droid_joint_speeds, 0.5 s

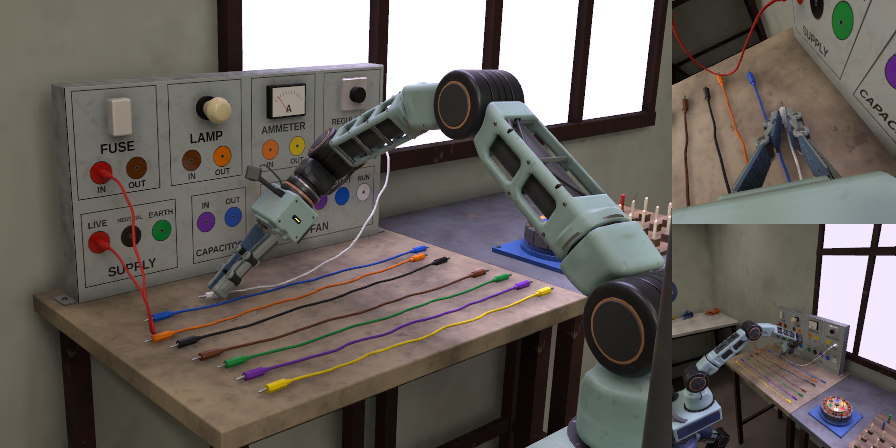R joints 8 51 4 65 47 67 -104, 698 125 23, 14 70 -70, 98 -21 -1, 11. Torso joints 221. Base. Camera -421 831 504, 74 -62 -28, -64 -77 2

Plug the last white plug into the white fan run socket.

[0.02, -0.15, -0.01, 0.14, 0.02, -0.07, 0.03, 1.00, 0.000, 0.000, 0.000, 0.000]
